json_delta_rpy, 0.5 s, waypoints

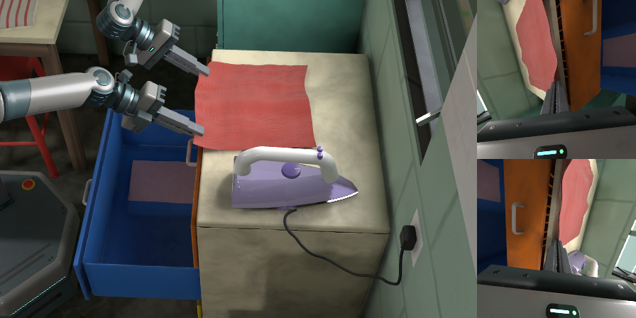R 675 401 1036, 60 60 -53, 37 38 85, 2. L 532 543 1037, 55 56 -62, -44 -44 -79, 2. Camera 1484 -237 2200, -46 44 -78, 68 73 1

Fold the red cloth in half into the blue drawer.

{"right": {"position": {"x": 1.5, "y": -24.8, "z": 42.4}, "rotation": {"roll": -5.2, "pitch": 5.2, "yaw": -0.3}, "grip": 0.00}, "left": {"position": {"x": -2.1, "y": -21.1, "z": 41.2}, "rotation": {"roll": -4.5, "pitch": 4.2, "yaw": -0.2}, "grip": 0.01}}
